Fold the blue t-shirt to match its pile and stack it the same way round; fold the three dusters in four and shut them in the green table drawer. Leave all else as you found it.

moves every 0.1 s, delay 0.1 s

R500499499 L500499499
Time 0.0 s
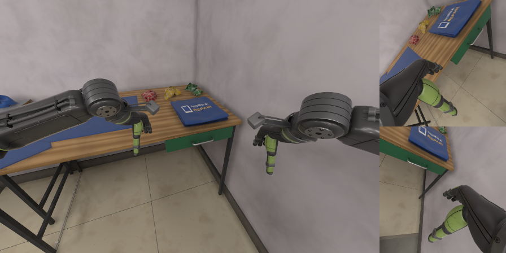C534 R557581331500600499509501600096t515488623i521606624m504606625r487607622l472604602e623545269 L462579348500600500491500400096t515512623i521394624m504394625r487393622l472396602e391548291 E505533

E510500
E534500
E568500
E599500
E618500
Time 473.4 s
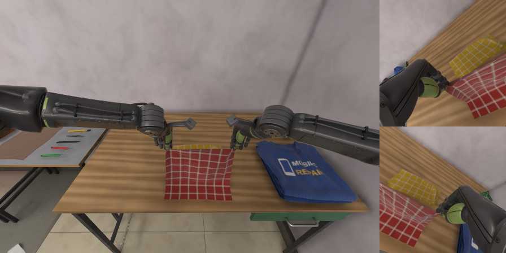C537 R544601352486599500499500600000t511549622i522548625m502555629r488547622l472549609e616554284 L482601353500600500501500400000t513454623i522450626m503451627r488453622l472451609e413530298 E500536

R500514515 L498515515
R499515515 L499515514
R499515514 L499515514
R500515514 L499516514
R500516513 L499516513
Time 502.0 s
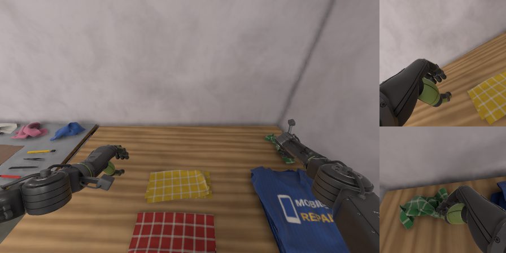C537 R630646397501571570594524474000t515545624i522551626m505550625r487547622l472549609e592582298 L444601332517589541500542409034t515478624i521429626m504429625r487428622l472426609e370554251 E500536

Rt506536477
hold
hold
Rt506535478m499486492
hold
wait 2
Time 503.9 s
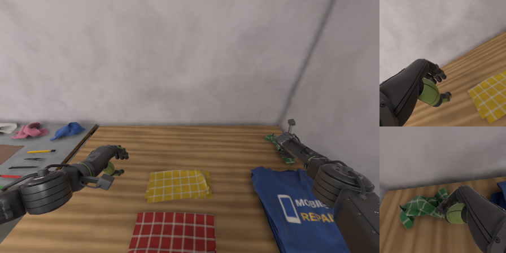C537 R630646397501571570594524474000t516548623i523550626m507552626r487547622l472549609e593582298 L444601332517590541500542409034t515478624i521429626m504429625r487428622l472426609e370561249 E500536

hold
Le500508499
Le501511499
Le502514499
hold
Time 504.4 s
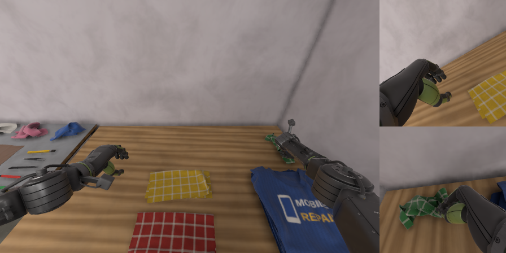C537 R631646397501571570594524474000t516548623i523550626m507552626r487547622l472549609e593582298 L444601332517590541500542409034t515478624i521429626m504429625r487428622l472426609e370566248 E500536

Le502512499
Le502516498
L501500499e503518499
Le503517499
L501499499501501501500e504519498
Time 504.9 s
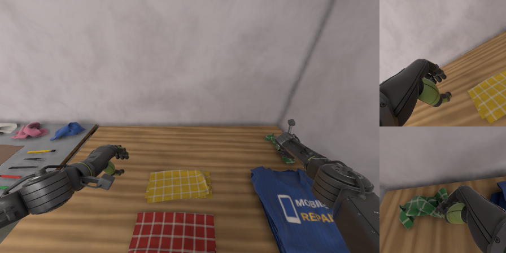C537 R631646397501571570594524474000t516548623i523550626m507552626r487547622l472549609e593582298 L445601332517590541500541409034t515478624i521429626m504429625r487428622l472426609e371573247 E500536

L500499499e505521497
L500499499500500500500e507525498
Le510528498
L501499499e512532498
Le515534498
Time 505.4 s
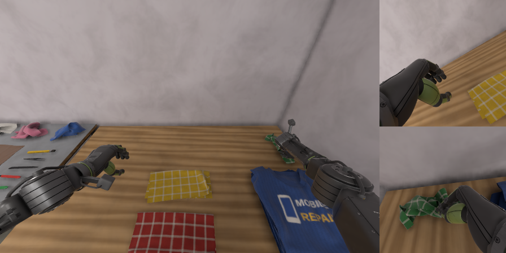C537 R631646397501571570594524474000t516548623i523551626m507552626r487547622l472549609e592582298 L445601332517589541500542409034t515478624i521429626m504429625r487428622l472426609e374585246 E500536

Le518536499
Le519534499
R499494498500498500500
R496489496499496499500 Le506508501
R494483494497493498500
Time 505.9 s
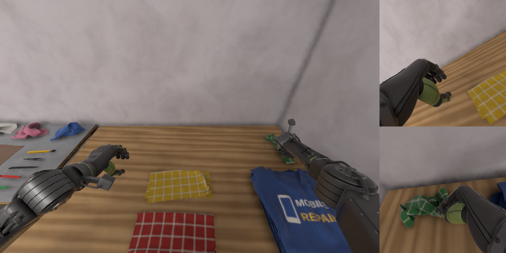C537 R630645397500572570594524476000t516548623i523551626m507552626r487547622l472549609e594582297 L445601332517589541500542409034t515478624i521429626m504429625r487428622l472426609e382601245 E500536

R492478493496491497500
R491475494495491497500 L499498499
R489475495495491497500e515484494
R487474497496490496500e513483494 L499498499501500499500
R487474498496488495500m498486492
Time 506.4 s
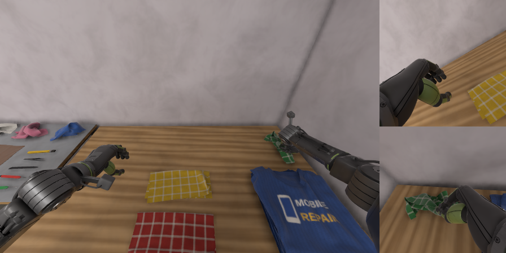C537 R625634394493577563598517490000t516548623i523551626m507552626r487547622l472549609e606575292 L444601332517589541500542409034t515478624i521429626m504429625r487428622l472426609e382601245 E500536

R487474499495488493500 L499499499500500498500
R486473500496488492500 L500498499500501497500
R484471500496487491500m501485492 L500498500500502497500
R483471500496487492500 L499499500500502497500
R482470500496487492500 L499499499500501497500
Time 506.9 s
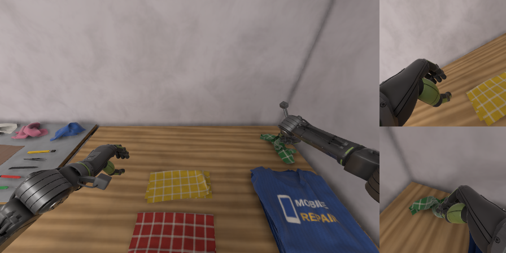C537 R617620394491583555599503512000t513551622i522548625m503553627r487547622l472549609e610568289 L445601332522588541500542409034t515478624i521429626m504429625r487428622l472426609e382601243 E500536

R481470499496487491500t507531480 L499499499500501497500
R481470499496487491500t507529482e501484502
R481470500495487492500e499483503 L499498500500501498500
R480470500495487492500e499484502 L500498500500501497500
R479470499496487491500i496478488 L499498500500502497500
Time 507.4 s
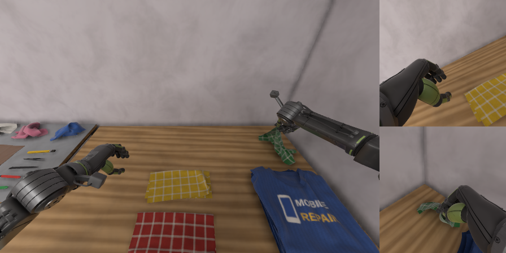C537 R607604394492589546593490536000t513555621i522548625m502552627r487547622l472549609e612560289 L444600333527587541501542409034t515478624i521429626m504429625r487428622l472426609e381600242 E500536

R479471499497488491500 L499498500500502497500
R479471499498488491500 L499498500500501496500
R478471499500488491500 L500499499500502496500
R477470499502488490500m503485492 L500498500500502495500
R477470498503488489500 L499498500499502495500
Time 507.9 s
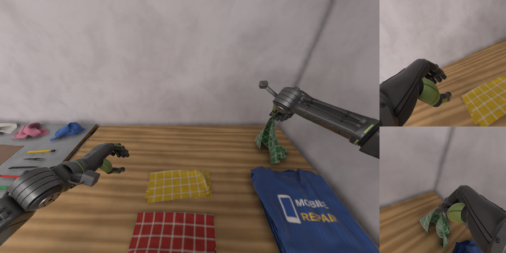C537 R596589394498591541579476556000t513555620i522547625m502551627r487547622l472549609e611553289 L444600333534585539500542409034t515478624i521429626m504429625r487428622l472426609e380599240 E500536

R476470498503488490500e497486502 L499498500499502495500
R475470498502489490500 L500498501499502495500
R474469498502489490500m502494496 L500498501499502495500
R474470498503488489500t508524484i497480489m501497498 L499498501499503495500
R475471497503488489500 L499497501499503495500
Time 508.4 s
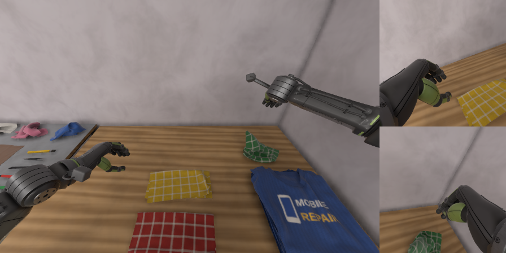C537 R583573394507589546559459570000t512559619i521546624m505540620r487547622l472549609e610546290 L445599334544582536501540408034t515478624i521429626m504429625r487428622l472426609e380598238 E500536

R474472497502488490500m500498499 L500497501499502495500
R474473497502488490500t503484506i500504501m499510505r500503500l500504500 L500497501499502494500
R473473497503488490500t502485505m499510505e494487502 L500498501499502494500
R474475497503489490500t502497501i498496498m499507504r500503500e493486502 L500498501499502495500
R473477497502488490500t503503498i498493497m499506503e493487502 L500497502499502495500
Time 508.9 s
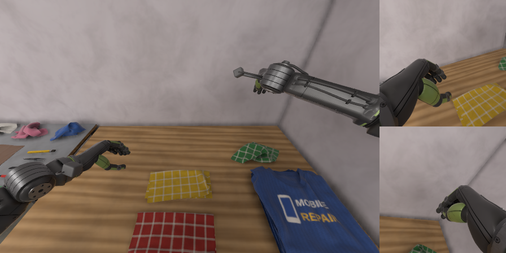C537 R569559393513584552533447578000t513557619i522548624m505540620r487550622l472552609e608541290 L445598335554578532501538407034t515478624i521429626m504429625r487428622l472426609e379597237 E500536

R473479497502487490500t502501500i500495497m499508503 L499497502499502494500
R474479496502487491500t502495504i501499498m498510504 L500497502499502494500
R474479495501487492500t501491505i501502498m498511504 L500498502498502493500
R473480495500487492500t500486506i500504500m498510504 L500497502497503493500
R473480495500486492500t499483506i501504501m498510504 L499497503497503493500
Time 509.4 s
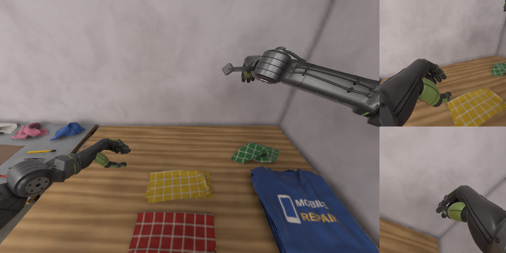C537 R554548392514581558504441581000t514559620i523548622m504543620r487551622l472552609e604535291 L445597336564572528501535406034t515478624i521429626m504429625r487428622l472426609e378596237 E500536

R472481494500486492500t499485505i501503501m498509504e492488501 L500496503498502493500
R472481493501486492500t499485505e492487500 L500497503498502493500
R472482493501486492500i501502501e492489501 L500496504497502493500
R472484493500486492500t498486505e491490502 L500496504497502492500
R473487493500487493500i502502501m498508504e490490502 L500497504498502492500
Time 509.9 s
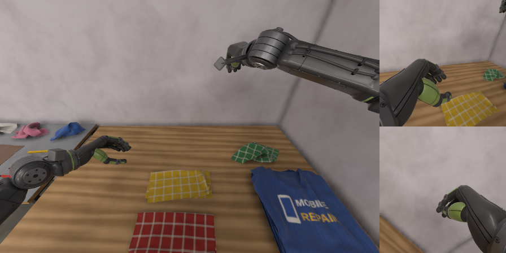C537 R539538389511578561474443578000t514558620i523548622m504544620r487551622l472552609e600529292 L445595339574564521501530405034t515478624i521429626m504429625r487428622l472426609e378596239 E500536

R472489492501487493500t497486504i502502502 L500497504498502493500
R473490492501486492500 L501496504497503493500
R473492492500486491500t496486504i501503502 L501497503497503492500
R473494492500488490500t496489504i501502501m498506504 L501497504496503492500
R472495491501489489500t496489504 L501497504495503491500
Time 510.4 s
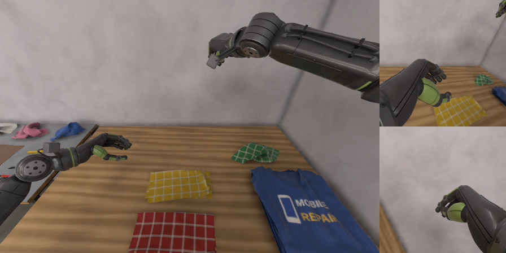C537 R523533386508577564447449568000t514557620i524548624m504545620r487551622l472552609e595524293 L445594341583553514500525403034t515478624i521429626m504429625r487428622l472426609e381599242 E500536

R473495491501489489500t496489503 L500497504495503491500
R473496490501489489500i501502501 L501498504495503491500
R473496490501489489500e483491503 L501498505495503490500
R474497490500489489500e482491503 L502498505495503490500
R474498489500489489500e482493503 L502498505495503491500
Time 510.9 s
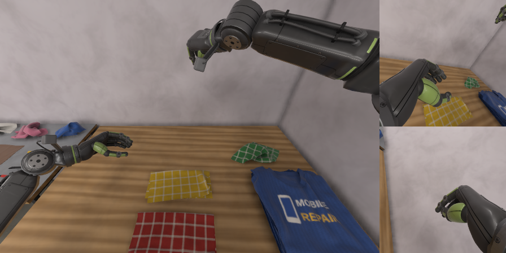C537 R508531381510574567425462554000t514556620i525548624m504545620r487551622l472552609e587520295 L446593344592538504498515401034t515478624i521429626m504429625r487428622l472426609e385603247 E500536

R475498489501489490500t495490503i502502501e482495504 L502498504495502491500
R479498490501491492500e485496503 L502498503496502493500
R485498492500493494500 L502498502498502495500
L501498501499501497500
R500499498500499499500i500501500
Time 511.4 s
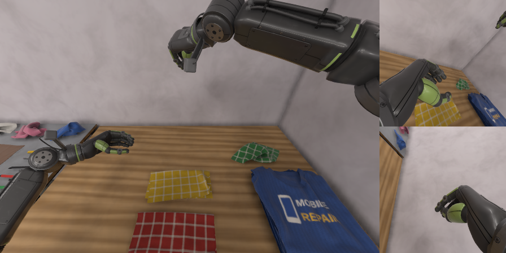C537 R496531377510572569412474540000t514555620i526549624m504544620r487551622l472552609e579517296 L447592346597526497495509401034t515478624i521429626m504429625r487428622l472426609e389606251 E500536

R502499499m499507503
hold
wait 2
R502499499 L502499499
R503500499 L503499499
hold
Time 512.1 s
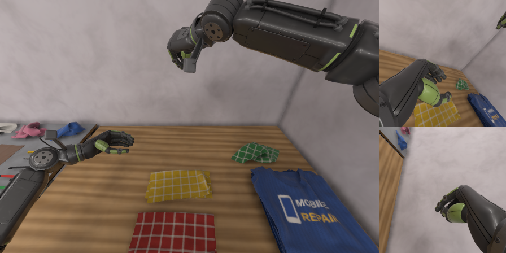C537 R497531377511572569412475540000t515555620i526549624m504545620r487551622l472552609e578517297 L447592346597525498495509400034t515478624i521429626m504429625r487428622l472426609e389607251 E500536

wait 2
R501499498
R501503498e499504501 L501503499e499502500
R501509498e499511501 L501510499e499509500
R501517499e499518501 L501517499e500517500
R501523499e500522501 L501523499e501522500
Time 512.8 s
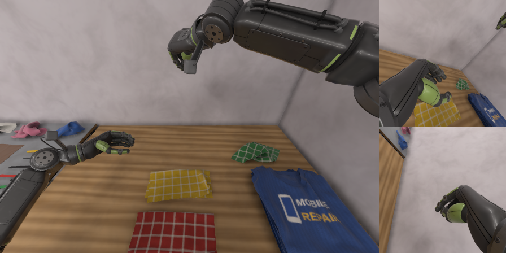C537 R497532377511572569412474540000t515555620i526549624m504545620r487551622l472552609e579517297 L447592346597525498495509401034t515478624i521429626m504429625r487428622l472426609e389607251 E500536

R501525499e500523501 L501524499e502523500
R502522499e500522501 L501521499e501522500
R502518498e499521500 L501518499e500520501
R501519498e499521500 L501519499e500521501
R501520499e499522501 L501519499e500521501
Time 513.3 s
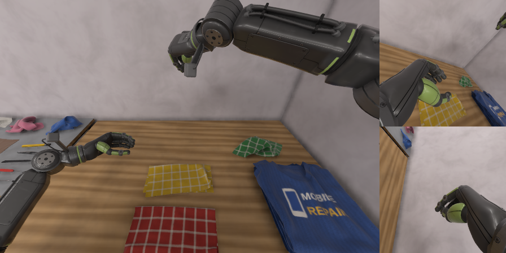C537 R497533377511572569412475540000t515555620i526549624m504545620r487551622l472552609e579518297 L447594346597525498495509400034t515478624i521429626m504429625r487428622l472426609e389607251 E500536

R501519499e499521501 L501519499e500521501
R501519499e499521500 L501519499e500521500
R501518499e499520500 L501518499e500520501
R501513499e498518500 L501513499e498518502
R501505498e498511499 L501505499e498510502
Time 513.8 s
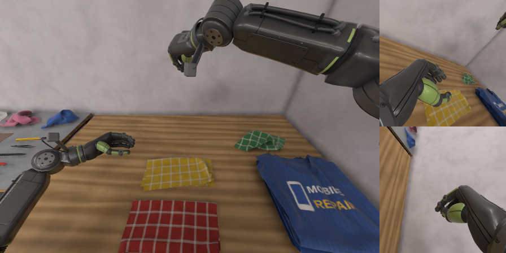C537 R497533377511572569412475540000t515555620i526549624m504545620r487551622l472552609e579518297 L447593346597525498495509400034t515478624i521429626m504429625r487428622l472426609e389607251 E500536

Le499503501
hold
hold
hold
R506504500499503502500m499506503
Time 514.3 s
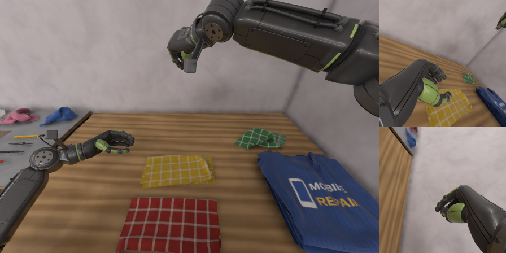C537 R497531377511572569412475540000t515555620i526550624m504545620r487551622l472552609e578517297 L447591346597525498495509401034t515478624i521429626m504429625r487428622l472426609e388606252 E500536

R510509501498507504500t494487504i501503501m498508503r500503500l500503501
R515514502496511506500t494478505i501511502m498515504r500508500l500510501
R518518503495514507500t495473504i501517501m499522504r500514500l500513500
R521520504494515508500t495473503i501515500m499520503r500510500l501513500
R521520504494515508500t499485500i499509499m500511501r500509500
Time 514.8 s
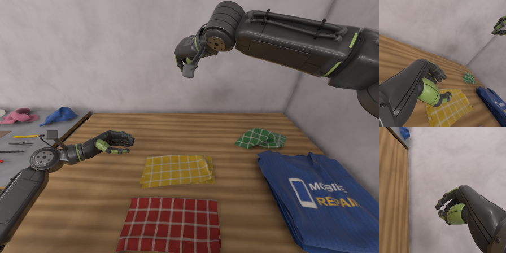C537 R502537378515576563421470554005t511539624i527559626m502558623r487559622l472561610e581518297 L447592346597525498495509401034t515478624i521429626m504429625r487428622l472426609e388606252 E500536

R520520503495515508500t501494500i498504500m501504501
R520520503495515508500t502498500m501501501
R520520503494515508500i498500501e503504501
R519520503494515508500t502501500i498499500
R519519503495516508500i498499500m500499501
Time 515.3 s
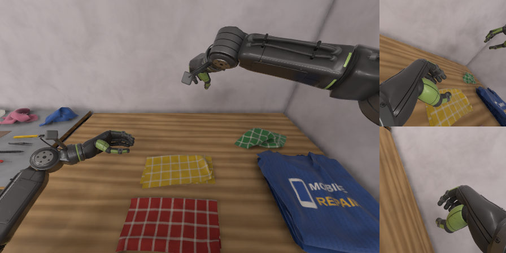C537 R513549380518585550445467577029t512525624i525568626m503569624r487568622l473569610e584522297 L447592346597525498495509401034t515478624i521429626m504429625r487428622l472426609e388606251 E500536

R520520503494516507500t502501501i498500500
R520519503494515507500i498500500
R520519503495515508500t501500500
R520519503495515508500m501500500
R520520503495515508500t501500500
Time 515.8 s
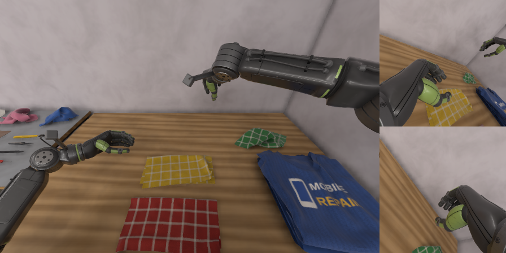C537 R523560382518592535474470592027t514526625i522568626m503568625r487568622l473569610e586526299 L447592346597525498495509400034t515478624i521429626m504429625r487428622l472426609e388606251 E500536

R519520503496516507500i499499500e500506503
R519519503497517506500
R518519502498517505500
R519519502498517505500
R519518502499517505500
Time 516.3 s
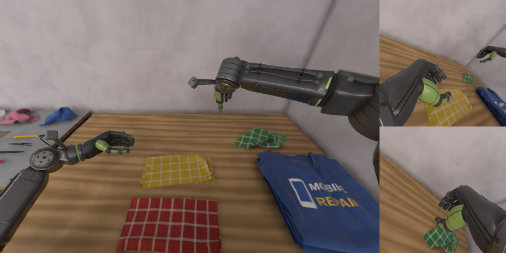C537 R533572383515596524507475597027t515526625i521567626m504568625r487568622l473569610e587530300 L447592346597525498495509401034t515478624i521429626m504429625r487428622l472426609e388606251 E500536

R520519502499517505500
R520519502499517505500
R520518502498517505500
R519518501498517505500e495506504
R518519501499517504500
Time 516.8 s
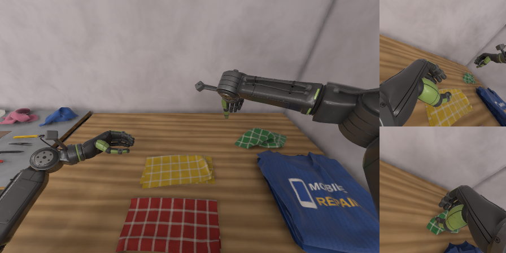C537 R543582385512598517539480590027t515526625i521567625m504568625r487568622l473569610e587536302 L447592346597525498495509400034t515478624i521429626m504429625r487428622l472426609e388606251 E500536

R518518502499517504500
R518519502498518505500
R517520502498518505500
R516520502499517505500
R515520501499517505500
